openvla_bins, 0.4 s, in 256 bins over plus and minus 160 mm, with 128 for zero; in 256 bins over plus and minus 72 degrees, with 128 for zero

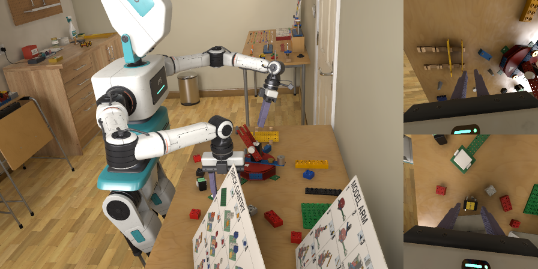R 82 211 1216, 11 90 42, 98 -2 -20, 63. L 269 -49 1699, -22 94 28, 2 29 -96, 21. Base. Camera 1607, -10 -90 -42

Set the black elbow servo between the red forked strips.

128 128 128 128 128 128 126 133 148 153 133 146 131 42 128 128 128
